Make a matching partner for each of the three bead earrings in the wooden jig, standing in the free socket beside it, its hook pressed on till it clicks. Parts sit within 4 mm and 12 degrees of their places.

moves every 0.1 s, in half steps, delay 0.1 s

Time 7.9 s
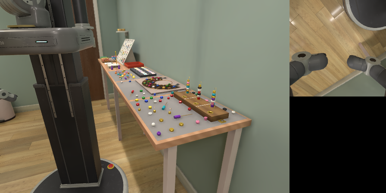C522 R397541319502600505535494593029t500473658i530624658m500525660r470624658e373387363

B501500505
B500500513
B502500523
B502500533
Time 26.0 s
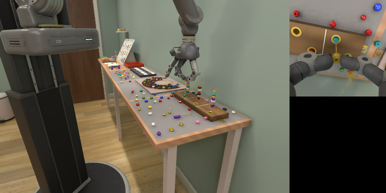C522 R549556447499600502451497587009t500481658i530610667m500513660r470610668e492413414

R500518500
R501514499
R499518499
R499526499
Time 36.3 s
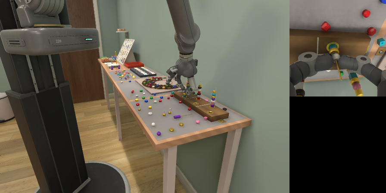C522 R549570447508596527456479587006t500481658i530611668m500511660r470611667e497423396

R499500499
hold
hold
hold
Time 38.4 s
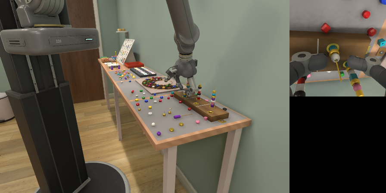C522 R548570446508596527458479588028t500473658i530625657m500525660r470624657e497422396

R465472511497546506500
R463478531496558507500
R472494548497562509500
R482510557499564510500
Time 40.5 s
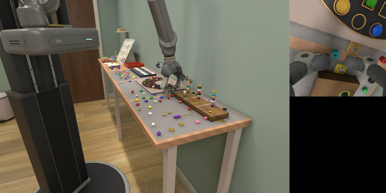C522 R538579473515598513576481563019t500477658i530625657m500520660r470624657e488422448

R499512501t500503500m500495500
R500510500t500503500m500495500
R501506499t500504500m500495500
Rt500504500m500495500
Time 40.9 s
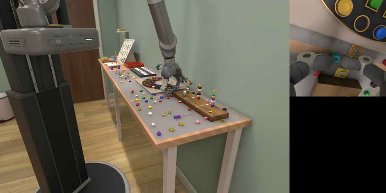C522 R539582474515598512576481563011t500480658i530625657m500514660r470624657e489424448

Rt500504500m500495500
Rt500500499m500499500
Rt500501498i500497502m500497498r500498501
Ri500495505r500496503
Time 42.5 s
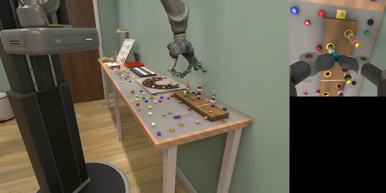C522 R548551451514599506591485540005t500483658i530611667m500511660r470614666e478405441

R513516474499508501500
R507520490499504501500
R501514499
hold
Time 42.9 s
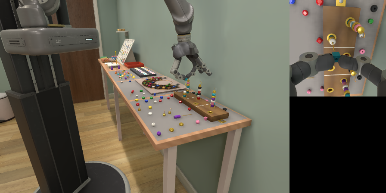C522 R550554446512599505593487534005t500483658i530611667m500511660r470614666e481407439

hold
R497500500
hold
R500504500500500497500
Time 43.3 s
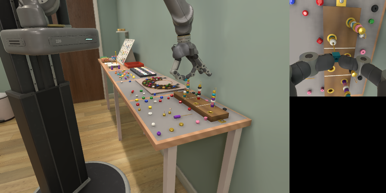C522 R550554446512599505593487535005t500483658i530611667m500511660r470614666e481407439

R500512500
R499516499500500497500
R500516500500500497500
R500518500
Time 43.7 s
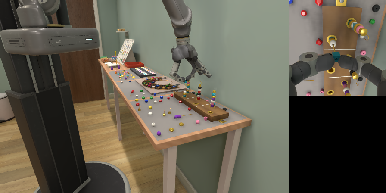C522 R550557446514599505593485534005t500483658i530611667m500511660r470614666e482408439

R500522500
R500528500e513518507
R500536500
R499534501
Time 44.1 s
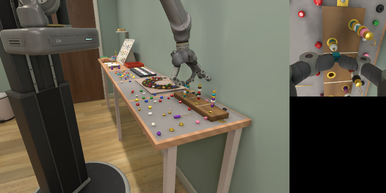C522 R550563446515599505593485535005t500483658i530611667m500511660r470614666e484411440

R499524499
R500512497
hold
hold
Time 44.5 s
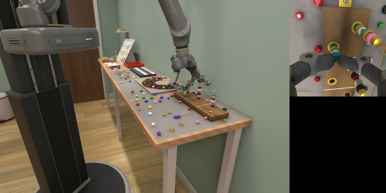C522 R550567446515599505593485535005t500483658i530611667m500511660r470614666e487415440

Rm500497499r500502498
Rt500501500m500499500r500501499
Rt500499500m500501500r500501500
Rt500497500m500503500
Rt500496500m500504500
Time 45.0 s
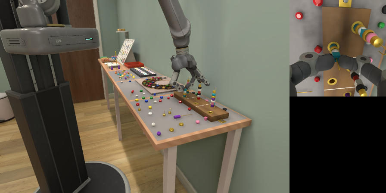C522 R550567446515599505593484535005t500483658i530611667m500511660r470611668e487415440

Rt500492500i500504497m500510500r500505496
Rt500492500i500509494m500512500r500508494
Ri500510492r500509493
Ri500509493r500507494
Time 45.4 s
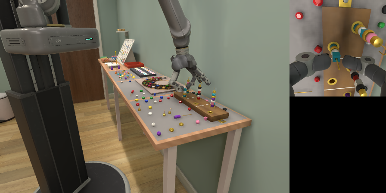C522 R550567446515599505593484535020t500476658i530615665m500519660r470617664e487415440

Rr500504496
Ri500503497
Ri500501499r500504496
Ri500501499r500503497
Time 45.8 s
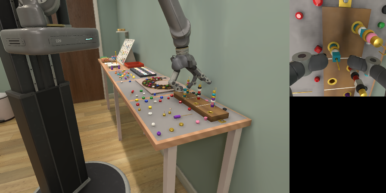C522 R550567446515599505593484535029t500473658i530624658m500525660r470620661e487415440

hold
R500498500i500504496
R500488500i500503497r500503497
R497472497500498500500r500503497
R492450485500492500500i500504496r500503497
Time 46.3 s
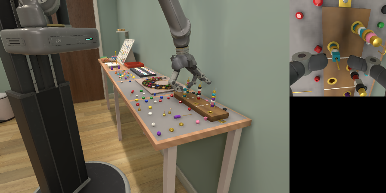C522 R550566446515599505593484535029t500473658i530622659m500525660r470619662e487414440

R488436466499484501500i500504496r500507494
R479450437499478504500
R467478412499476504500
R463502399499476504500
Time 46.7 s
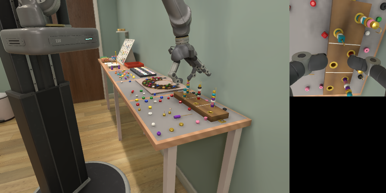C522 R547555439513599506588486545029t500473658i530622659m500525660r470621660e482405433

R464512398499476504500
R463516399499476504500
R463516399499476504500e505500428
R463516399497476503500e502502431
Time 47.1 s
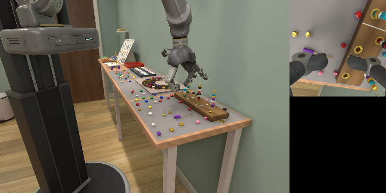C522 R538557417510599507578488561029t500473658i530622659m500525660r470625657e483402414

R463516399496476504500
R463520399496476504500
R464526404497476503500
R467540412497478503500
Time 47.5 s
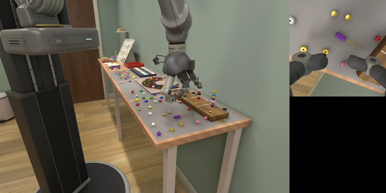C522 R530561395506600506566492575029t500473658i530622659m500525660r470625657e483403397

R473554426497478503500
R483562454497482503500
R492560482497488500500
R498544496499494499500
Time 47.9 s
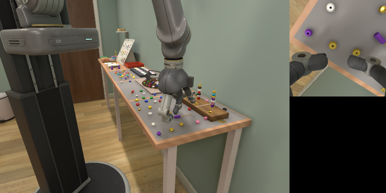C522 R524572379503600505553494585029t500473658i530622659m500525660r470625657e486411384

R500526500
R500510500
hold
hold
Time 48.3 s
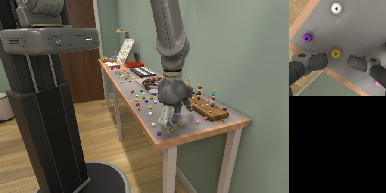C522 R523579378503600505550494586029t500473658i530622659m500525660r470625657e490416382

hold
R500508500t500504500i500503498m500495500
R500516500499500501500t500505500
R500520500m500495500
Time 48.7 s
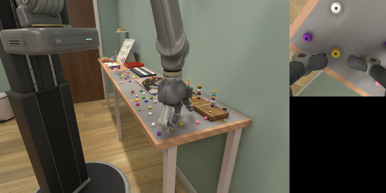C522 R523579378503600505550494586028t500473658i530623659m500524660r470625657e490417382

R500518500t500504500m500495500
R499512499t500503500m500495500
R500506500t500503500m500495500
Rt500504500m500495500
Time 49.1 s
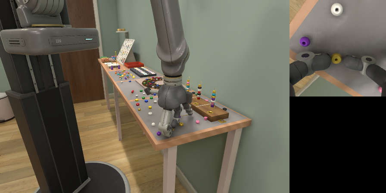C522 R523583378502600504550495586017t500478658i530624657m500518660r470625657e492420382

Rt500504500m500495500
Rt500501500m500498500
Rt500500499i500498502m500497498r500499501
R500502500t500500498i500494505r500496504
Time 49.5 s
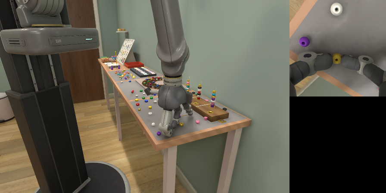C522 R523583379503600504550495586011t500480659i530625657m500515661r470625657e492420382

Rt500502498i500493506m500495497r500494505
R500498500i500492506m500496498r500494505
R500488500i500492506r500496504
R499474501i500493505m500497499r500495504
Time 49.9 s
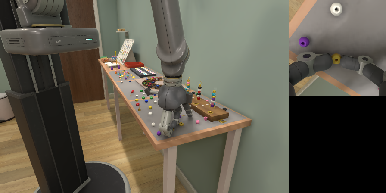C522 R523583379502600504550495586010t500480657i530618662m500513660r470619662e492420382

R502448510500494500500r500496503
R506430522500486500500i500497502r500499501
R513428548500482500500
R519438573499480501500t500503499e481456567
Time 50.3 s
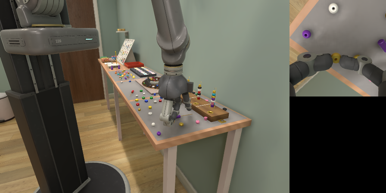C522 R524573381503600504546495589009t500480658i530612667m500513660r470612667e487411385

R523452590499480501500e488468577
R525462597499480501500
R523468595499480501500
R525470597499480501500
